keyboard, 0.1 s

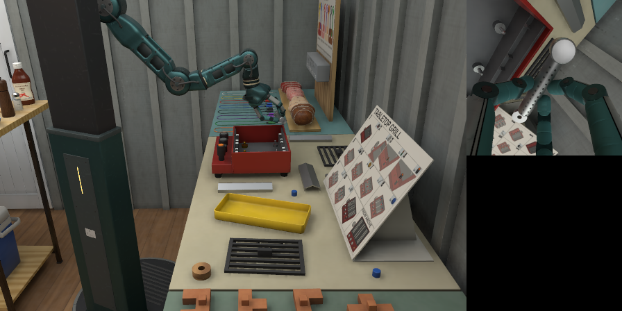R 162 464 1477, 71 70 4, 69 -71 11, 18, tips 0 -24 152, 12 7 149, -12 7 149. Base. Camera 627, -1 39 92, 100 3 0

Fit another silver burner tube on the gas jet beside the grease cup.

> d1 w6 k2 q6 j1 x15
